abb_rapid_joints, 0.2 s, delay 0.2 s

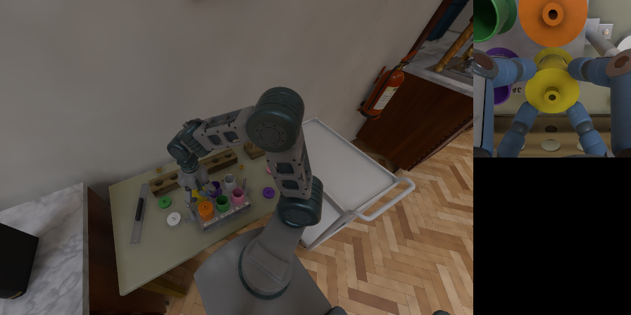R joints 64 -104 17 113 1 50 -4, 405 75 118, 1 0 -100, 72 69 0, 51, tips 0 -34 157, 35 0 157, 0 36 158, -36 0 157. Torso joints 582. Base. Camera 8 125 751, 57 -32 -76, -49 -87 0
MoveAbsJ [64.2,-104.1,16.6,113.2,0.6,50.0,-4.5], vmax, fine, tool0;
g_MoveTo 51.2;
Set_thumb [0.0,-34.4,157.2];
Set_index [34.6,0.0,157.3];
Set_middle [0.0,35.8,157.6];
Set_ring [-35.7,0.0,157.2];
Set_torso [582.3];
Set_base [0.0,0.0,0.0];

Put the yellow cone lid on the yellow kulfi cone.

MoveAbsJ [63.8,-103.2,15.4,112.2,-0.2,52.4,-4.3], vmax, fine, tool0;
g_MoveTo 59.5;
Set_thumb [0.0,-39.3,157.2];
Set_index [39.3,0.0,157.3];
Set_middle [0.0,39.3,157.6];
Set_ring [-39.2,0.0,157.2];
